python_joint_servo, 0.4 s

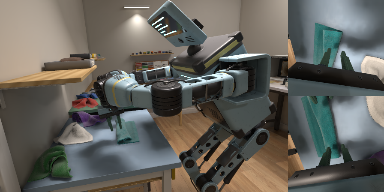R joints 112 21 -74 76 -89 94 -35, 577 -80 824, -15 22 -97, 99 -1 -15, 32. L joints 119 18 -84 73 95 -92 -34, 575 66 824, -15 -12 -98, 99 0 -15, 32. Torso joints 308. Base. Camera 570 818 1162, -18 -95 -25, -98 19 -5
right.servo_j([1.955, 0.374, -1.293, 1.324, -1.552, 1.635, -0.615])
right.gripper.move(0.032)
left.servo_j([2.069, 0.308, -1.471, 1.274, 1.662, -1.609, -0.594])
left.gripper.move(0.032)
torso.move(0.308)
base.move(0.000, 0.000, 0.000)

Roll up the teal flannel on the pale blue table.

right.servo_j([1.932, 0.471, -1.307, 1.589, -1.661, 1.546, -0.480])
left.servo_j([2.068, 0.405, -1.491, 1.558, 1.537, -1.519, -0.422])
